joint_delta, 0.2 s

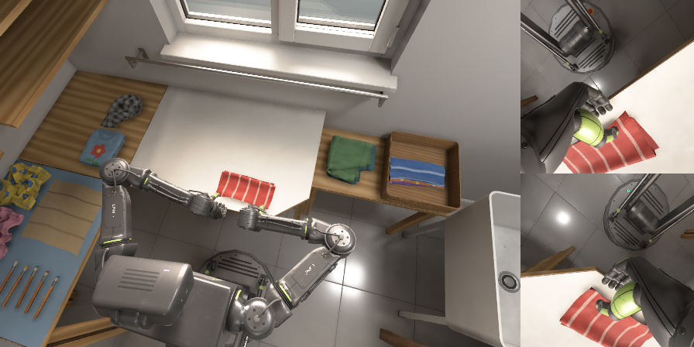R joints 87 39 -95 132 71 -87 -86, 386 -124 841, 76 0 -65, -65 1 -76, 30, tips 15 24 124, 21 69 125, 4 69 125, -12 70 122, -27 72 110. L joints 100 26 -107 126 77 -76 -79, 392 75 840, 76 -1 -65, 65 0 76, 31, tips 15 -24 124, 21 -69 126, 4 -70 125, -12 -70 122, -28 -72 109. Torso joints 326. Base. Camera 144 -255 1887, 36 16 -92, 25 -97 -7

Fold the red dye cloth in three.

R498497497514493494517499t500499500i500500500m500501500r500500500l500500500 L500497499519493493523501t500500500i500500500m500499500r500500500
